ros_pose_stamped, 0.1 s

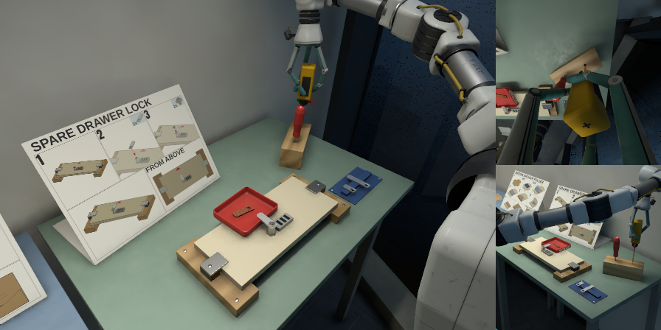R 627 -415 213, -17 8 -98, -54 -84 2, 37, tips 0 -6 195, 18 -28 184, 17 30 189. Base. Camera 84 406 625, 56 -59 -58, -71 -71 3
pose: {position: {x: 0.6265, y: -0.4154, z: 0.2127}, orientation: {x: -0.955, y: 0.282, z: 0.091, w: 0.014}}
gripper: {position: 0.0366}
thumb: {thumb_x: 0.0000, thumb_y: -0.0062, thumb_z: 0.1954}
index: {index_x: 0.0181, index_y: -0.0283, index_z: 0.1845}
middle: {middle_x: 0.0173, middle_y: 0.0297, middle_z: 0.1893}
base: {forward: 0.0000, left: 0.0000, turn_left: 0.000}

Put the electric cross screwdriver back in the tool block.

pose: {position: {x: 0.6259, y: -0.4156, z: 0.2033}, orientation: {x: -0.955, y: 0.283, z: 0.090, w: 0.014}}
gripper: {position: 0.0479}
thumb: {thumb_x: 0.0000, thumb_y: 0.0219, thumb_z: 0.1793}
index: {index_x: -0.0288, index_y: -0.0161, index_z: 0.1732}
middle: {middle_x: 0.0317, middle_y: -0.0180, middle_z: 0.1707}
base: {forward: 0.0001, left: -0.0001, turn_left: 0.000}
